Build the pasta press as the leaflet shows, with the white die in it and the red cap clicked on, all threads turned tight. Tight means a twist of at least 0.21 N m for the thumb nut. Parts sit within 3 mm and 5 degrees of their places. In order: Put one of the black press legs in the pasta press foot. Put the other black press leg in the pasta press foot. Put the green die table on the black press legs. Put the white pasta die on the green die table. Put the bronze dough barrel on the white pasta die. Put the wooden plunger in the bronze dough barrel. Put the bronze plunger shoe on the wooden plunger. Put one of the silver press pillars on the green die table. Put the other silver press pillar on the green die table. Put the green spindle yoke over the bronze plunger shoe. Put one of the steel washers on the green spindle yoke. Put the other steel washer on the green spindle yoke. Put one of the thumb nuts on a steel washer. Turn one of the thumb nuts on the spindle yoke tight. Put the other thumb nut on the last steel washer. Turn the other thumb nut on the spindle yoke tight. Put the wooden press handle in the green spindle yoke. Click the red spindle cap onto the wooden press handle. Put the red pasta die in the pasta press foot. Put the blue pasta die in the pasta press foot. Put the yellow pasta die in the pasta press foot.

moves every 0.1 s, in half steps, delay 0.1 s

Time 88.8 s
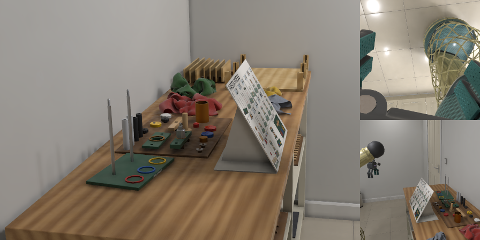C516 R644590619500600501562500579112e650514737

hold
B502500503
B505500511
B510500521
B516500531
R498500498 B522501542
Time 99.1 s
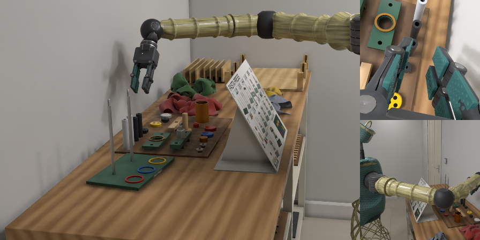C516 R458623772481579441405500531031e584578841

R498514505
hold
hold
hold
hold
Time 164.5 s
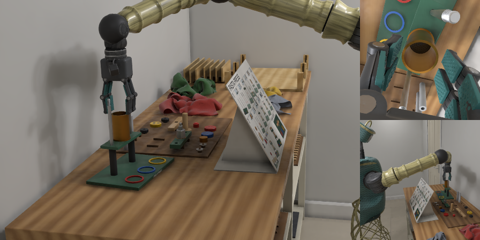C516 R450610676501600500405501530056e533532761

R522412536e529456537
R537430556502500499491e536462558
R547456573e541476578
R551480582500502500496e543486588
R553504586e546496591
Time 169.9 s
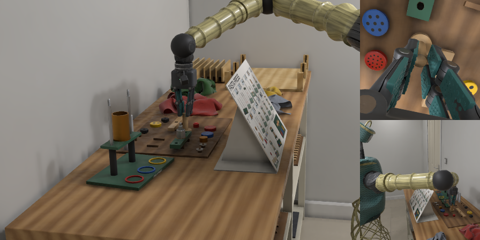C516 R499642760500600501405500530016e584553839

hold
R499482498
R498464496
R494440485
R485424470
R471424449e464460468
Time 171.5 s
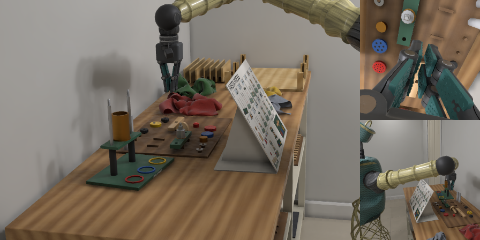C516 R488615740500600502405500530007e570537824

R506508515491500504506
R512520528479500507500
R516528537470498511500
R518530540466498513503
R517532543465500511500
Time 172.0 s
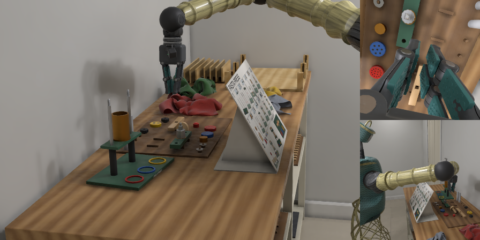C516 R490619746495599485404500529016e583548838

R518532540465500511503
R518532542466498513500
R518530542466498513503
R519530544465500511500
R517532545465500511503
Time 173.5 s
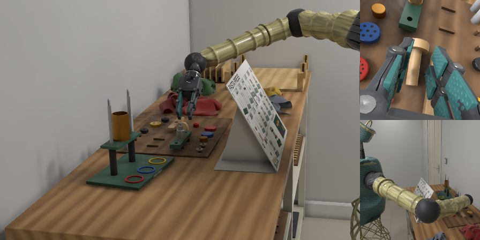C516 R499647772479563426404500528029e619579857

hold
hold
hold
hold
hold
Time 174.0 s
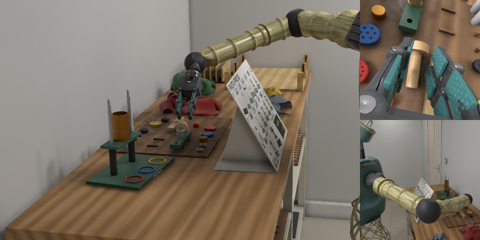C516 R499646771479564426404500527029e619578856

hold
hold
R502502504
R502504506
hold
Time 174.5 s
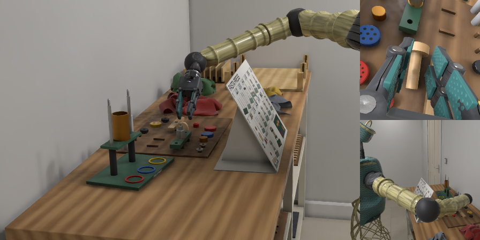C516 R499646771479564426404500527029e619579857

R501502502
hold
hold
hold
R500504496
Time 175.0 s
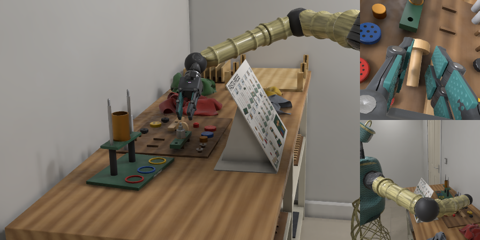C516 R499647772479564426404500527029e619579857

R502508495
R502510495
R502510495500498500500
R502508495
R500510496
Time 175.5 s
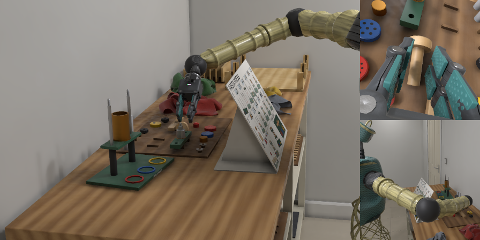C516 R499650771480564425404500527029e618578856

R500510496
R501510497
R504510498
R504510498
R504510498
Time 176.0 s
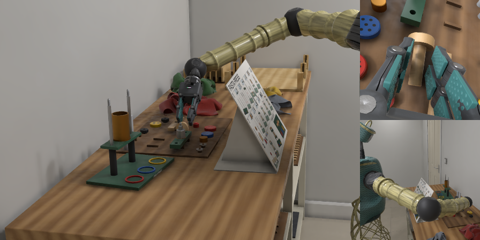C516 R499653771480564426404500527029e617578856

R504510498
R506510498
R504510498
R502506499
hold
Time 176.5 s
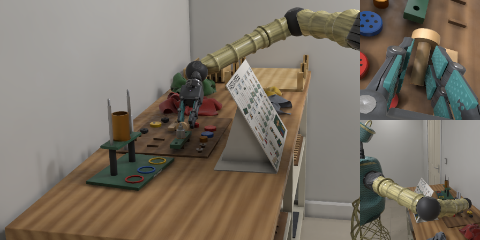C516 R500655770480564426404500527029e617578856

hold
hold
hold
R499498498
R501496497
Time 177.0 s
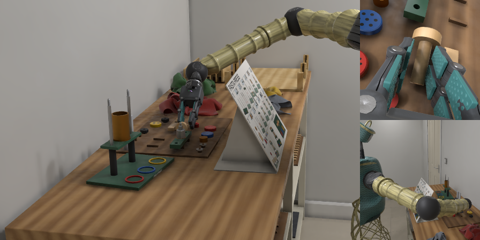C516 R500655771480564426404500527029e617578856

R501496497
hold
hold
R501498497502500499480
hold
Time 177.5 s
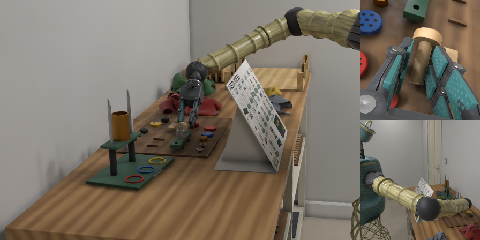C516 R500655771480564426404501527029e617578856

hold
hold
hold
hold
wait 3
R501498497
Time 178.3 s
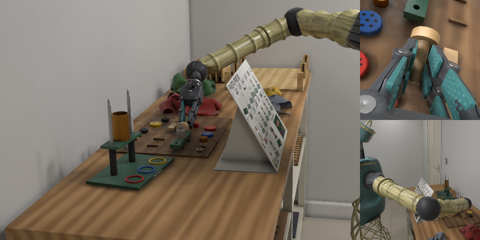C516 R500655770480564426404501527019e617578856

hold
R501500497
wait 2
R500492500
R502484499
R502468499
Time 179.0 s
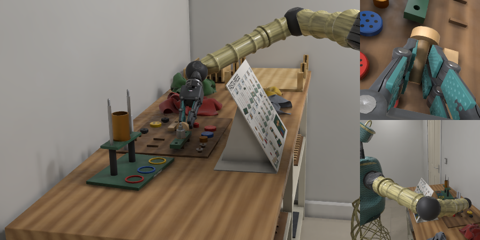C516 R500654770480564426404501527019e618578856

R502454499
R501448497
R500450496497500499500
R501468497492516482500
R501488497487536460500
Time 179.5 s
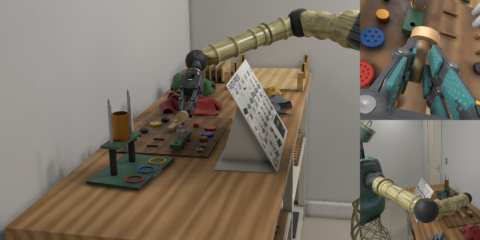C516 R500643770480564426404503529019e621580857

R499498498482550443500
R499500498479558431500
R502498499477562427500
R502498499476564425500
R502500499476564425500
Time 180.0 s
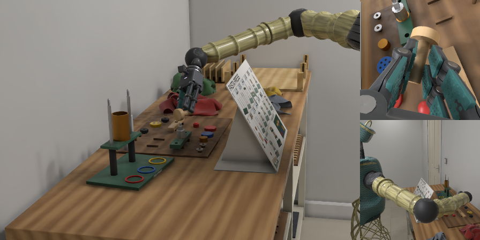C516 R500642770480564426448558563019e621579857

R499500498476564425500
R499498498477564427500
R501498497477564427500
R502498499476564425500
R501498497476564425500
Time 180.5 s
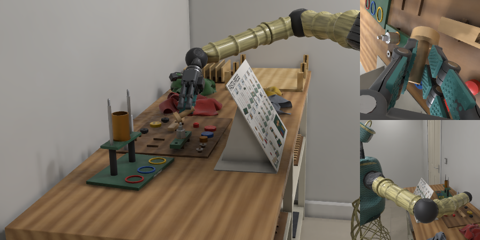C516 R500642770479564426539575554019e621579857

R501500497476564425500
R501500497476564425500
R502498499477562427500
R501498497479558433500
R499498498482550443500
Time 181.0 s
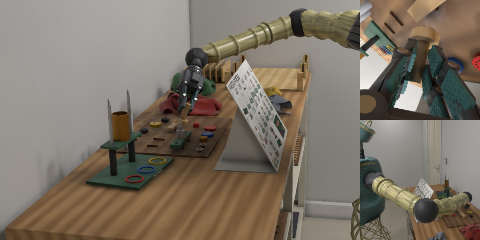C516 R500642770480564426596529499019e621579857

R501498497485540454500
R506508498491524474500
R511522495497510493500
R513528494
R513526494499500503500
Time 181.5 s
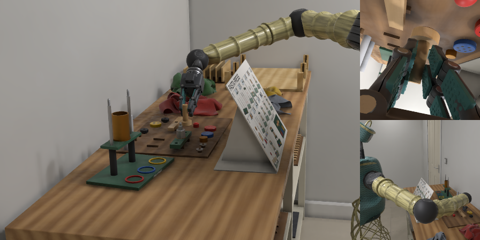C516 R502645770478563426596501473019e622580857

R509516496
R504506498501500502500
hold
hold
hold
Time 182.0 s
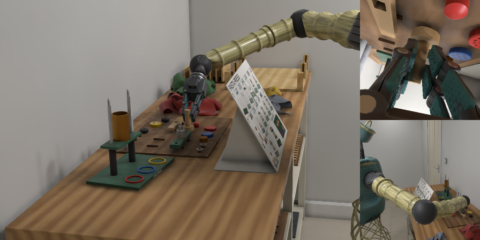C516 R503648770478563425596502473019e623580857

R501502497
R501504497502500499500
R501506497
R501504497
R500504500
R500504500
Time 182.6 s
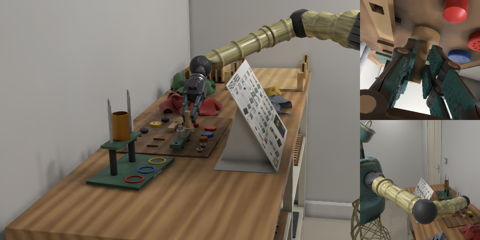C516 R503650769478563426596502473019e622580857

hold
R501500497
R502498499
hold
hold
hold
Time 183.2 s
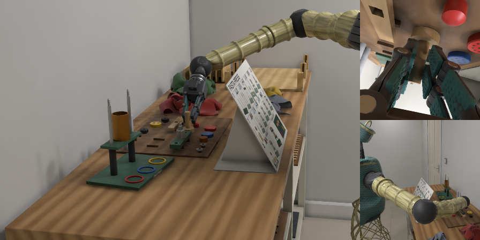C516 R503650770478563426596502473019e623580857

hold
hold
R501500497500500500515
hold
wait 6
R499498498
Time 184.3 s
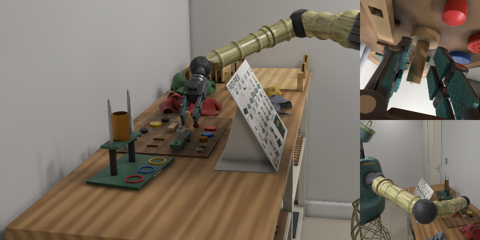C516 R503650770478563426596502473034e622580857

hold
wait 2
R500494496512498497500
R499488492524496494500
R498484490531496491500
R500484489535494489500
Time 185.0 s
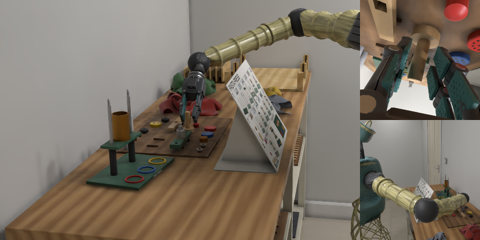C516 R503649769482574435597502475034e619578856

R499482487535494491500
R499482487535494491500
R499480487536494488500
R499482487536494488500
R498484490537494490500
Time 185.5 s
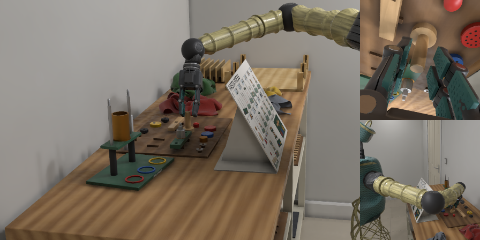C516 R502644767492592463598501482034e607571852

R499482492537494490500
R499482492537494490500
R499484492535494491500
R498486494532496493500
R499488494526496495500
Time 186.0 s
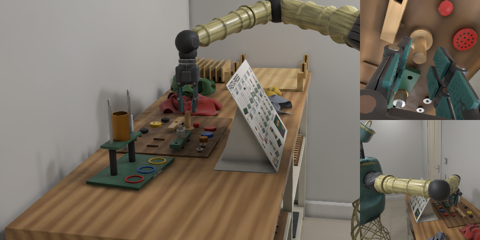C516 R502639765499600494599500486034e592561845

R502492495516498497500
hold
hold
hold
hold
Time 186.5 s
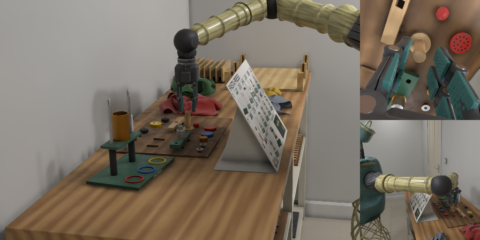C516 R502638765500600501599500487034e589558843

hold
R499508498499500498500
R497518499
R499518498
R501510497
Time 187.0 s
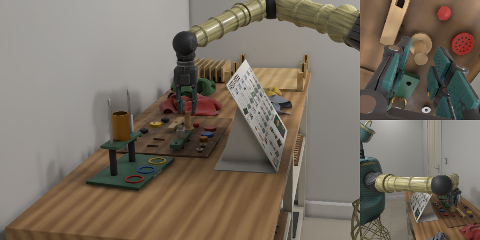C516 R501641765501600501599499487034e588558843

R502504499
hold
hold
R501498497500500500475
R501498497
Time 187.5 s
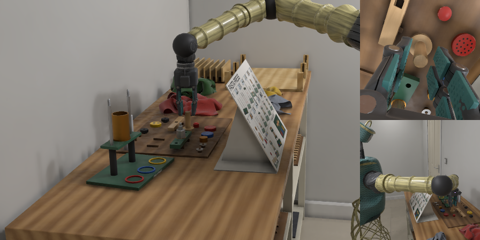C516 R501642765501600501599499487029e588559843

hold
hold
hold
hold
R502482499
R499462498500498500500e506502504
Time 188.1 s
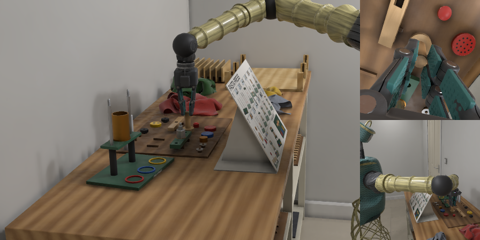C516 R501642765501600501599499487016e589558843

R494440487500490500500
R488432477500480500500
R481438467500472500500
R478456459500466500500
R475464458500462500500
